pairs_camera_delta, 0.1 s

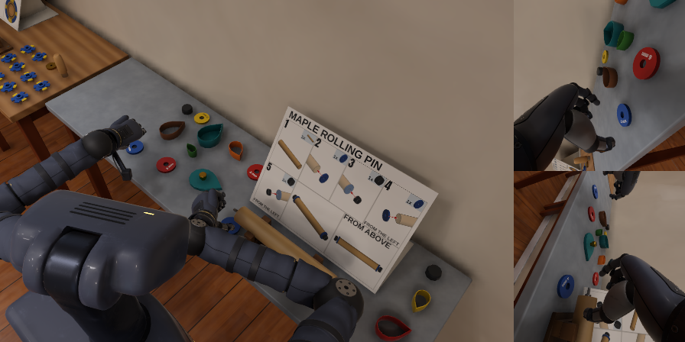R -87 110 1085, 53 20 83, -50 -71 49, 45, tips 15 6 125, 15 88 125, 6 44 74, -10 40 66, -21 39 59. L -385 -93 1280, -37 9 92, -73 58 -36, 44, tips 15 -6 125, 16 -88 126, 6 -43 74, -10 -40 66, -21 -39 60. Base. Camera 1795, 0 -65 -76

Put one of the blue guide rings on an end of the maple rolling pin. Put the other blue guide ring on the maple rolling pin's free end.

R: position x=-2 y=+15 z=+32 rotation rx=+0.4 ry=+5.0 rz=-6.5 grip=-1 thumb thumb_x=+0 thumb_y=+0 thumb_z=+0 index index_x=+0 index_y=+0 index_z=+0 middle middle_x=+0 middle_y=+0 middle_z=+0 ring ring_x=+0 ring_y=+0 ring_z=+0 little little_x=+0 little_y=+0 little_z=+0 | L: position x=+4 y=+1 z=+29 rotation rx=+2.5 ry=-5.7 rz=+6.7 grip=+1 thumb thumb_x=+0 thumb_y=+0 thumb_z=+0 index index_x=+0 index_y=+0 index_z=+0 middle middle_x=+0 middle_y=+0 middle_z=-1 ring ring_x=+0 ring_y=+1 ring_z=+0 little little_x=+1 little_y=+0 little_z=-1 | base forward=+0 left=+0 turn_left=+0.0
